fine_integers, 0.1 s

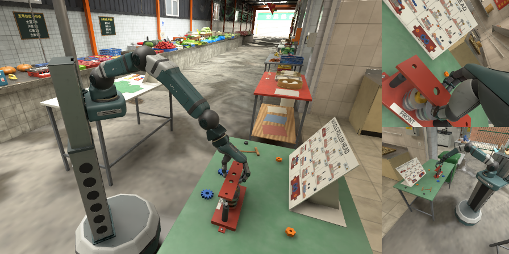R 410 -651 140, -12 -11 -99, 64 -77 0, 43, tips 16 17 125, 24 75 126, 6 75 125. Base. Camera -21 -1135 652, 41 80 -44, 89 -45 1
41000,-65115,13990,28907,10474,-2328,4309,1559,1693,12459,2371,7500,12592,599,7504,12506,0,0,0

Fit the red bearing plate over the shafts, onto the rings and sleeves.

41012,-65459,12974,28838,10427,-2340,2817,1657,3186,12241,2284,6762,12432,624,6795,12390,1,0,2
